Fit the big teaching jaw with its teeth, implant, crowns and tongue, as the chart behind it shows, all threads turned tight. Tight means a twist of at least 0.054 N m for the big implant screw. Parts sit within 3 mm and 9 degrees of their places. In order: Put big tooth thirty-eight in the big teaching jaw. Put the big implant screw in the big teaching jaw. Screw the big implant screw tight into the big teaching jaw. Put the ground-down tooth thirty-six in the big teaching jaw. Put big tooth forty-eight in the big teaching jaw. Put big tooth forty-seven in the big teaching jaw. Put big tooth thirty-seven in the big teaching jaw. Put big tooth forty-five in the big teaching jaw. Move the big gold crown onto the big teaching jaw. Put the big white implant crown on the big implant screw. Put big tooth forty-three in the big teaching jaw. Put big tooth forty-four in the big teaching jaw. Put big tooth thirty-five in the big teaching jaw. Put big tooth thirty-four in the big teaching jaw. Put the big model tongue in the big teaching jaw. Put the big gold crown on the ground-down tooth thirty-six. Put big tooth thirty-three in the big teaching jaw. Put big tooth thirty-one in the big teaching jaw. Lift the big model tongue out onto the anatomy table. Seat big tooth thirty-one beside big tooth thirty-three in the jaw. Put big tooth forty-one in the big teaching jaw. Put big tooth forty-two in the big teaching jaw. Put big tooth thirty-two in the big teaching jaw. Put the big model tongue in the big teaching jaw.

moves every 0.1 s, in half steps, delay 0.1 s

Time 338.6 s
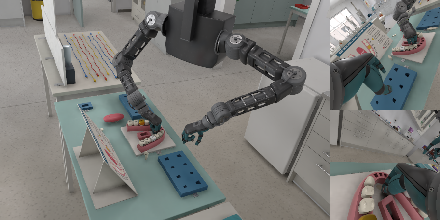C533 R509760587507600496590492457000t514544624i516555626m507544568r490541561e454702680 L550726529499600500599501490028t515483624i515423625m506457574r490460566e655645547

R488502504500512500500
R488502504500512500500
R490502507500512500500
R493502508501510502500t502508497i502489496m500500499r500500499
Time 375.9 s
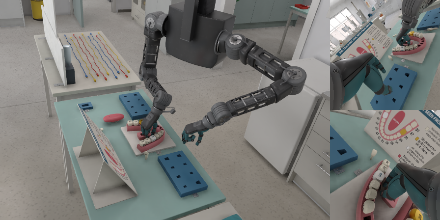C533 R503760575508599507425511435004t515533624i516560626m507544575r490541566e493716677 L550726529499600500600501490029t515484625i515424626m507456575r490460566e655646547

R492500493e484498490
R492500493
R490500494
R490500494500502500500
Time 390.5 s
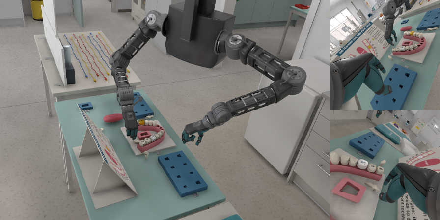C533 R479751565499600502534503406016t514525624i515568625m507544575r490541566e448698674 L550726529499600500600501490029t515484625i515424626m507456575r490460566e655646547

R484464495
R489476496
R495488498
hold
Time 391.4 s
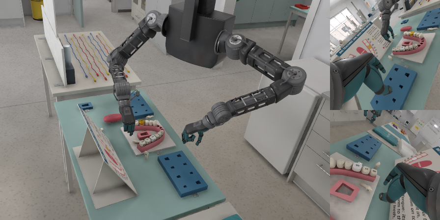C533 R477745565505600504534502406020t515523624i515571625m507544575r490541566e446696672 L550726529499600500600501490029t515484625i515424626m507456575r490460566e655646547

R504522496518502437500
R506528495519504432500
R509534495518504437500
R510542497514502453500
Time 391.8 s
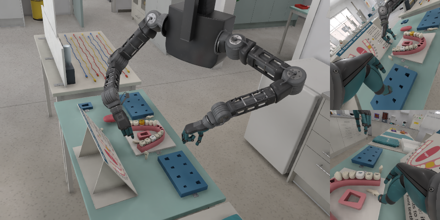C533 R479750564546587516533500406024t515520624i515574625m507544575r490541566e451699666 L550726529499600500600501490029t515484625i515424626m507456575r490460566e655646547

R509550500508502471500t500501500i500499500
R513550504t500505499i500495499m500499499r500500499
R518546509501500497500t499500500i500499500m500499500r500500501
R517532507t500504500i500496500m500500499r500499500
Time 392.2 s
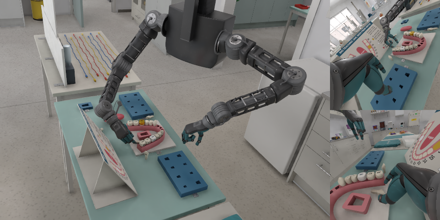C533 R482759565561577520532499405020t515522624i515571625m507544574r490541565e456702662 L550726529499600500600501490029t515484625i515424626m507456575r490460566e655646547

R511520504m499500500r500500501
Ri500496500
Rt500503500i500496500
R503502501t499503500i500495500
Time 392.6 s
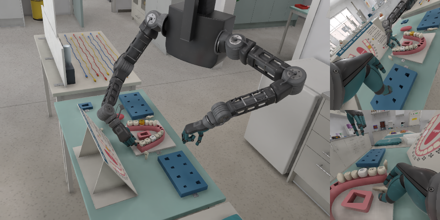C533 R484763565561576520532499405017t516524624i515569625m506543574r490540566e457702662 L550726529499600500600501490029t515484625i515424626m507456575r490460566e655646547

Rt499503500i500495500
Rt499503500i500495500
Rt499504500i500495500
Ri500494500
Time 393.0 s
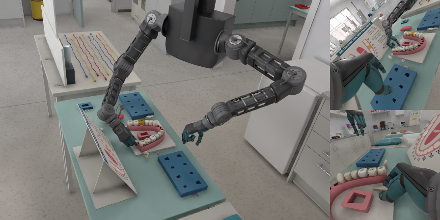C533 R484763565561577520532499405012t516527624i516565626m506543574r490540566e457702662 L550726529499600500600501490029t515484625i515424626m507456575r490460566e655646547

Rt499504500i500494500
Rt499504500i500494500
Rt499500500i500497499
Rt500504499i501494498m500500499r500500499
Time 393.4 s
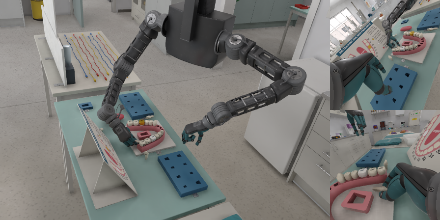C533 R484763565561576520532499405007t516530625i516560626m506543574r490540566e457702662 L550726529499600500600501490029t515484625i515424626m507456575r490460566e655646547

R499504503t500509497i502490496m501500497r500500497
Rt500512497i502488496
Rm500500497r500500497
Rm500500497r500500497
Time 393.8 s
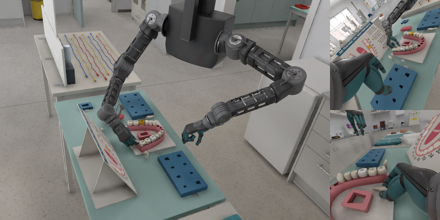C533 R484763565561576520532499405005t517530624i516558625m507543571r490540564e457702662 L550726529499600500600501490029t515484625i515424626m507456575r490460566e655646547

Rm500500497
Rm500500497r500500497
hold
Rm500500497r500501497
Re481486498
Re464474496
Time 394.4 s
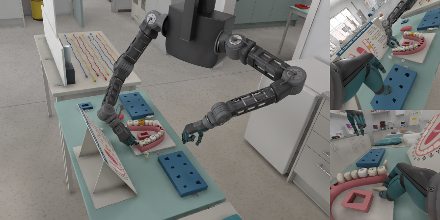C533 R484763565561576520532499405005t517531624i516558626m506544567r490541559e457702662 L550726529499600500600501490029t515484625i515424626m507456575r490460566e655646547

Rm500501497r500501498e459468494
Re462468492
Re464468491
Re468468489
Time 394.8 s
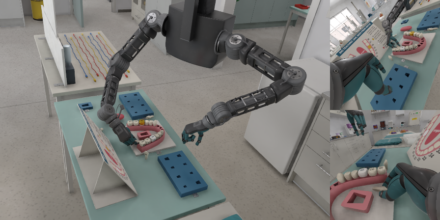C533 R485763565561577520533499405006t517531624i516558626m507545563r490542556e448694660 L550726529499600500600501490029t515484625i515424626m507456575r490460566e655646547

Re469466487
Re472466485
Re476466483
Re478466482
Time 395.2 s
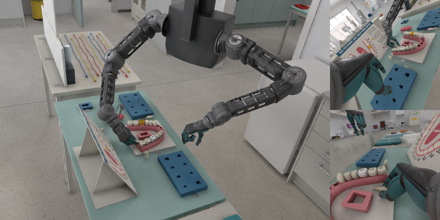C533 R485763565561577520532499405006t517531624i516558626m507545563r490542556e443689658 L550726529499600500600501490029t515484625i515424626m507456575r490460566e655646547

R499500503
R499494503
R501484502t499509497i501490497r500501499
R502470499t500506498i501494498r500501500
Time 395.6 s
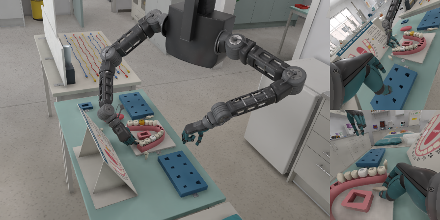C533 R484763565561577520532499405006t516531624i516558626m507545563r490542556e440685656 L550726529499600500600501490029t515484625i515424626m507456575r490460566e655646547

R499456498t500505499i501495499m500500502r500500501
R500442500501502502500r500499502
R508436507500508509500m500499503r500499502
R516438514496514518500r500499502e453438531
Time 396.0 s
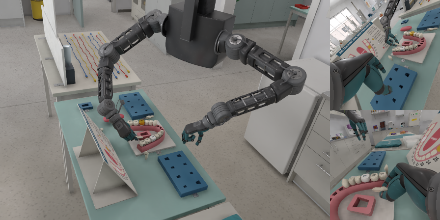C533 R485754565561577520532500405006t515530624i516559626m507545564r490543557e436680659 L550726529499600500600501490029t515484625i515424626m507456575r490460566e655646547

R521454519496516522500t501505499
R521474519497518521500t501507498i500493497
R522488516498516519500t502508498i501492497m500501499r500500499
R522492516498516519500t502509497i501491497m500501498r500501498
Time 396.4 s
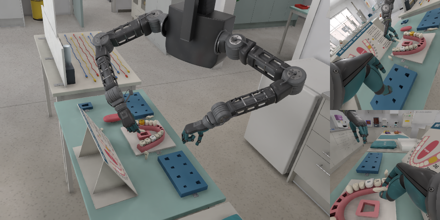C533 R488744568550586512521501402006t515530624i516558626m507544566r490542559e427667663 L550726529499600500600501490029t515484625i515424626m507456575r490460566e655646547

R520492517498514519500t502510497i502490497e490472498
R524492517498516523500i501491497m500500498r500501498e497498508
R528492520500520527500i502490497e506526517
R530492519500524531500t501511497i502489496e513542513
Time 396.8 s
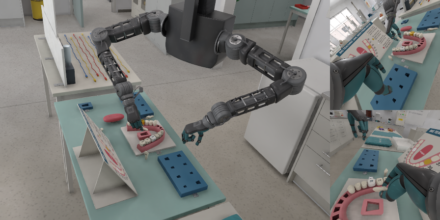C533 R493743573536593505508502400005t516531624i516558626m507545564r490543556e426664664 L550726529499600500600501490029t515484625i515424626m507456575r490460566e655646547

R529492521499526534500e519544502
R537492524503530541500e529546472
R546490528506536546500e542550441
R550490528510540551500
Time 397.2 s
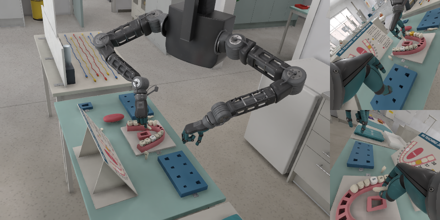C533 R498742577515599502490503401005t516531624i517558625m507545563r490543556e429671663 L550726529499600500600501490029t515484625i515424626m507456575r490460566e655646547

R552490532515540553500
R552492532522540552500
R552492532525540550500e609528378
R549496527523532542500e592452350
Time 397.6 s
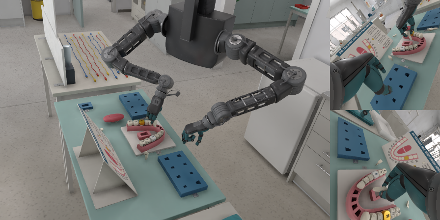C533 R508740585477596515457504410005t516531624i517558625m507545563r490543556e450684638 L550726529499600500600501490029t515484625i515424626m507456575r490460566e655646547

R533496517519524533500e575396350
R515496512518520527500e568396383
R514500515518520522500e571420415
R519504515517518521500e578444436
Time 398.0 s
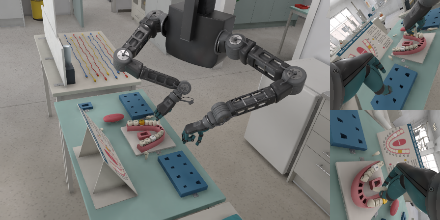C533 R514739590461586532441503419005t516531624i517558625m507545563r490543556e466665613 L550726529499600500600501490029t515484625i515424626m507456575r490460566e655646547

R522514512519520520500e581464452
R519526511518518518500e576488468
R513534509511512512500e550514488
R507536505e524530503
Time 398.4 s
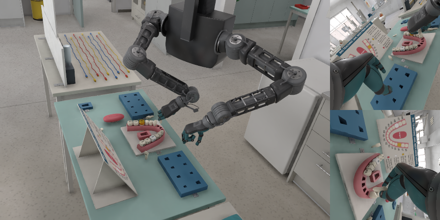C533 R518741593455577546431503427005t516531624i517558625m507545563r490543556e478661606 L550726529499600500600501490029t515484625i515424626m507456575r490460566e655646547

R501530502503502501500t502511497i501490497e507530510
R498520501t501507498i500494498
Rt501505499i500496499m500500501r500500501
R500502500m500500502r500499502
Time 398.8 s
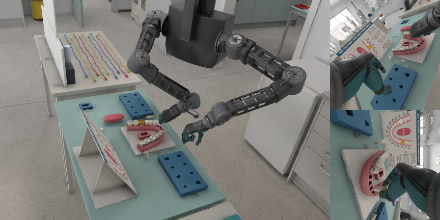C533 R518747594454574549429503429005t516531624i516558626m507545563r490543556e481666607 L550726529499600500600501490029t515484625i515424626m507456575r490460566e655646547

hold
Rm500500502r500499502
R502500499498500501500
R504502498496500502500
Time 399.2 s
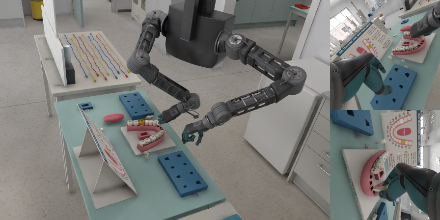C533 R518747594454574549429503429006t516531624i516559626m507544566r490542558e481666607 L550726529499600500600501490029t515484625i515424626m507456575r490460566e655646547

R505504497
R504508498499500503500
R502510499
R501512502
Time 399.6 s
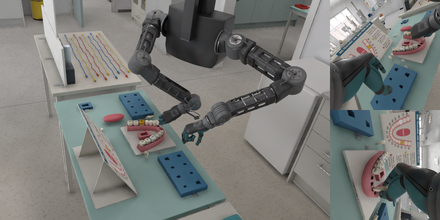C533 R519749593453574548429500429006t516531624i516559626m507545566r490542559e483667607 L550726529499600500600501490029t515484625i515424626m507456575r490460566e655646547

R501512502
R500510500e498512505
R499510498e497516508
R500510500
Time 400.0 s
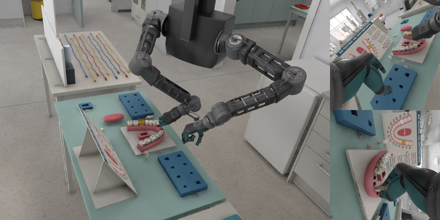C533 R519751593453574548429500429006t516531624i516559626m507545566r490542559e483670608 L550726529499600500600501490029t515484625i515424626m507456575r490460566e655646547

R501512502
R500512500
R500510500e499514507
R500510500
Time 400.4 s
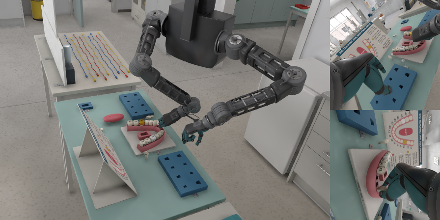C533 R519754593453574548429500429006t517531624i516559626m507545566r490542559e484672609 L550726529499600500600501490029t515484625i515424626m507456575r490460566e655646547

R500512500
R500512500
R502512499e499512507
R502510499i501494498e500514509
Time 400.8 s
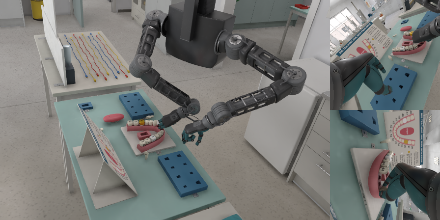C533 R519756594453574548429500429006t516531624i516559626m507545566r490542559e484673610 L550726529499600500600501490029t515484625i515424626m507456575r490460566e655646547

R502510499i501493498e499512507
R502500499t501507498i502491497
Rm500500499r500501499
Rm500500498r500501498
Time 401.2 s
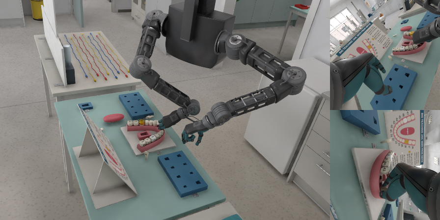C533 R519756594453574548429500429006t516531624i516559626m507545566r490542559e484675611 L550726529499600500600501490029t515484625i515424626m507456575r490460566e655646547

Ri501491497
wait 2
Rt501506499i501492498m500500499
Rt500503499i500497499
Rt500499500i500501500m500500501
Rt500497500i500503500m500500501
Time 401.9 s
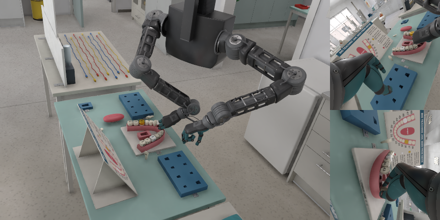C533 R519756594453574548429500429006t516531624i516559626m507545564r490543557e484675611 L550726529499600500600501490029t515484625i515424626m507456575r490460566e655646547

Rt500496500i499504500
hold
Rt500501500i500502500
Ri500502500
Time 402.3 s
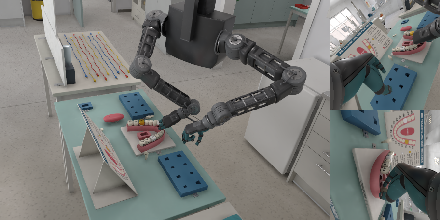C533 R519756593453574547429500429011t515527624i515562626m507545565r490543557e484675611 L550726529499600500600501490029t515484625i515424626m507456575r490460566e655646547

hold
R501496497e502490495
R504490494e504486491
R512480487i500503500m500500501r500499501e510480488
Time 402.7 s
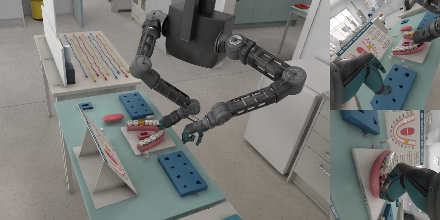C533 R519756593453574548429500429010t516529624i515564626m507545565r490543557e484675611 L550726529499600500600501490029t515484625i515424626m507456575r490460566e655646547

R518472482i500502500m500500502r500499505e514474484
R520458477499502498500i500501500m500497505r500498506e514462479
R514448475496506497500t500496500i500503499m500498505r500499506e504454478
R490450480489516492500t500491500i500508499m499500503r500499504e474460488
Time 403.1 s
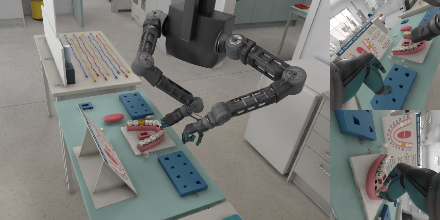C533 R523749589454575547429501430010t516529624i515566626m507543568r490541562e487669607 L550726529499600500600501490029t515484625i515424626m507456575r490460566e655646547

R460464491483528488500i500507500m499500502r500500503e436476506
R421480504474544484500m500500502e394500533
R395496513466556481500m500501504r500500501
R380504520460562482500m500501503
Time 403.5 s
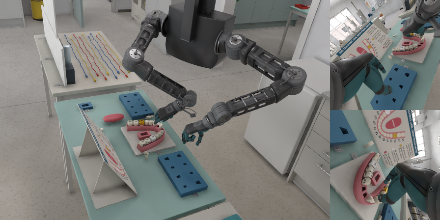C533 R510743588478588542411499455023t515520624i515573625m506543572r490540566e466665612 L550726529499600500600501490029t515484625i515424626m507456575r490460566e655646547

R377508522455564487500
R378510524453564492500
R377510526452564497500
R378510525452564502500
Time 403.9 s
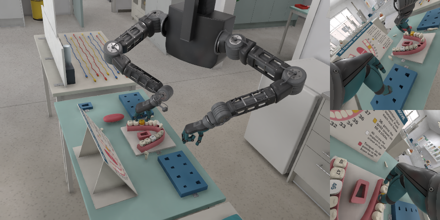C533 R488744591498598519400499495023t515520624i515573626m506543574r490540566e447665627 L550726529499600500600501490029t515484625i515424626m507456575r490460566e655646547

R383512525453564508500
R393512523457560513500
R406512518462552514500e476524577
R415510514466548517500e498564593
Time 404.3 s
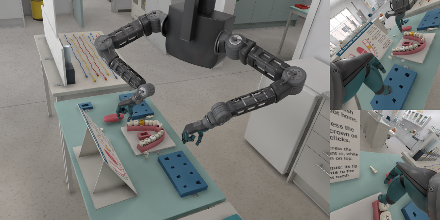C533 R461747595492598484410499544023t515520624i515573626m506543574r490540566e431668651 L550726529499600500600501490029t515484625i515424626m507456575r490460566e655646547

R420510515470548520500e521594604
R422510519472546521500e537596596
R437508514479536517500e536570567
R457506508487524513500e528544537
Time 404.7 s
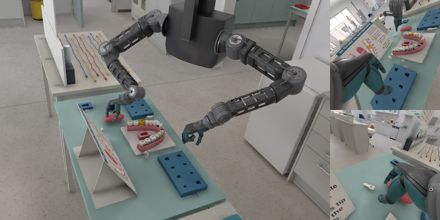C533 R446749597474592472427500568023t515520624i515573626m506543574r490540566e435682667 L550726529499600500600501490029t515484625i515424626m507456575r490460566e655646547

R481502503e517522516
hold
R502500499
hold
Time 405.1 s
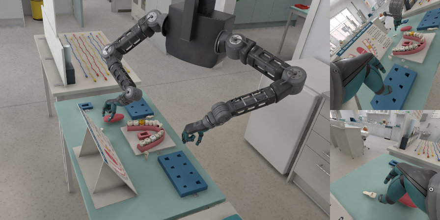C533 R442749598468590470432500574023t515520624i515573626m506543574r490540566e439688673 L550726529499600500600501490029t515484625i515424626m507456575r490460566e655646547

hold
hold
R496508497
R492516493
R487528488e512514496
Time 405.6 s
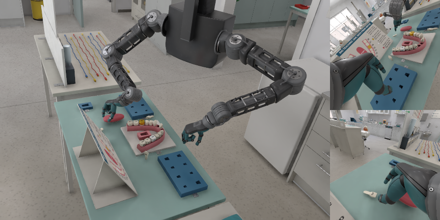C533 R441751597468590470432500573023t515520624i515573626m506543574r490540566e439688672 L550726529499600500600501490029t515484625i515424626m507456575r490460566e655646547

R480540483499502498500i500499500e521526498
R478552480t500505500i500495499m500500499r500500499e533534499
R478554480t499500500i500499500m500500501r500500501e537536497
R481546485t500504500i500496500m500500499r500500499e535532498
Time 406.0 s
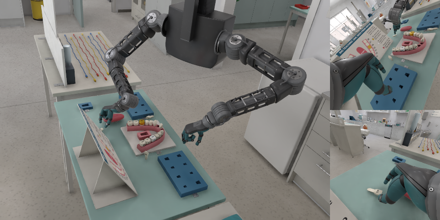C533 R437759593469590470433501574020t516522624i516571625m506543573r490540565e443693671 L550726529499600500600501490029t515484625i515424626m507456575r490460566e655646547

R485536488t500499500i500501500m500500501r500500501e531526500
R489524492e522518500
R496516496e516512501
hold
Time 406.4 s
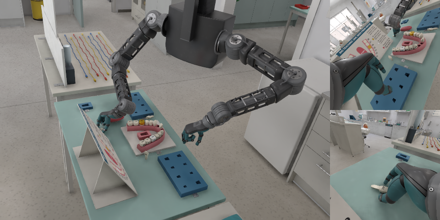C533 R434766591469590470433501574020t515522624i516571625m506543574r490540566e450699671 L550726529499600500600501490029t515484625i515424626m507456575r490460566e655646547

R500502500
hold
Rt500504500i500496500
hold
Rt500504500
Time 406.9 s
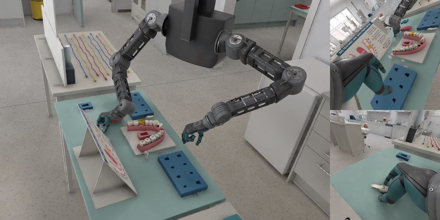C533 R434767591469590470433501574020t515522624i516571625m506543574r490540566e451699671 L550726529499600500600501490029t515484625i515424626m507456575r490460566e655646547

Rt499504500i499496500
hold
Rt500503500i500496500
Rt500504500i500496500
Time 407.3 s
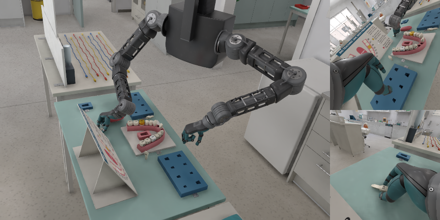C533 R434767591469590470433501574012t515527624i515566625m506543574r490540566e451699671 L550726529499600500600501490029t515484625i515424626m507456575r490460566e655646547

Ri500496500
Rt499504500i500496500
Rt500504500i501495500
Rt500499500i500499500
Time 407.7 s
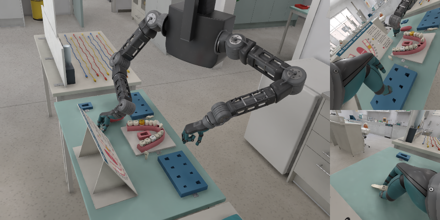C533 R434767591469590470433501574007t515531624i515562625m506543574r490540566e451699671 L550726529499600500600501490029t515484625i515424626m507456575r490460566e655646547

R500502500t500504499i500496499m500500499r500500499
Rt500508497i501492497m500500497r500500497
hold
Rt500507498i501494498m500500497r500500497
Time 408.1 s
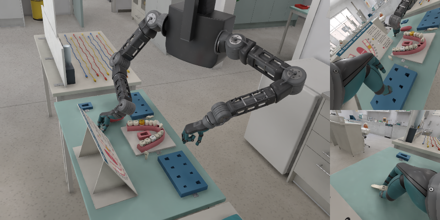C533 R434767591469590470433501574005t515532624i516560625m506544573r490540565e451699671 L550726529499600500600501490029t515484625i515424626m507456575r490460566e655646547

Rt500504499i500497499m500500497r500500497
Rm500500497r500500497
Rm500500497
Rm500500497r500501498
R500494500
